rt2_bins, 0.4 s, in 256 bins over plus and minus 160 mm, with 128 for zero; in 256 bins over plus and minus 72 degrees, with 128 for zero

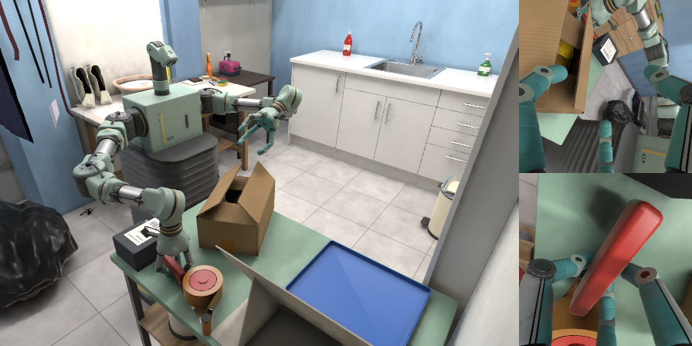R 589 -397 798, 0 0 -100, 14 99 0, 11, tips 0 -24 146, 3 6 145, -7 7 142. L 517 -9 1061, -8 -89 -46, -4 -45 89, 99, tips 0 58 147, 50 -29 146, -50 -29 147. Base. Camera 1230 -788 1544, -56 66 -50, 76 65 1

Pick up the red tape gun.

0 128 128 128 128 128 128 206 128 148 128 156 150 153 107 141 150 128 128 128 128 128 128 76 128 128 128 128 128 128 128 128 128 128 128 128
